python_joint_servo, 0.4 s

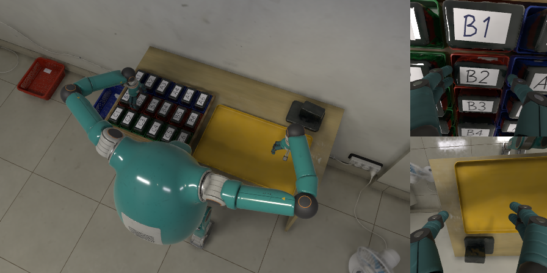R joints 14 100 -1 115 98 -86 -61, 351 -444 213, 0 -1 -100, 0 100 -1, 111, tips 0 -65 145, 12 63 147, -12 64 146. L joints 61 84 -68 102 -93 68 32, 427 403 64, 0 -1 -100, 100 -1 0, 100, tips 0 62 146, 12 -55 147, -12 -55 147. Torso joints 466. Base. Camera -327 -438 1753, 36 22 -90, 40 -91 -6
right.servo_j([0.242, 1.745, -0.015, 2.011, 1.709, -1.505, -1.067])
right.gripper.move(0.111)
right.move_thumb(0.000, -0.065, 0.145)
right.move_index(0.012, 0.063, 0.147)
right.move_middle(-0.012, 0.064, 0.146)
left.servo_j([1.072, 1.467, -1.183, 1.772, -1.625, 1.183, 0.564])
left.gripper.move(0.100)
left.move_thumb(0.000, 0.062, 0.146)
left.move_index(0.012, -0.055, 0.147)
left.move_middle(-0.012, -0.055, 0.147)
torso.move(0.466)
base.move(0.000, 0.000, 0.000)

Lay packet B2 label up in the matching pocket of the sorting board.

right.servo_j([0.242, 1.745, -0.016, 2.011, 1.708, -1.505, -1.067])
right.move_thumb(0.000, -0.065, 0.146)
left.servo_j([1.191, 1.648, -1.061, 1.829, -1.436, 1.389, 0.469])
left.gripper.move(0.112)
left.move_thumb(0.000, 0.066, 0.146)
left.move_index(0.012, -0.064, 0.147)
left.move_middle(-0.012, -0.064, 0.147)
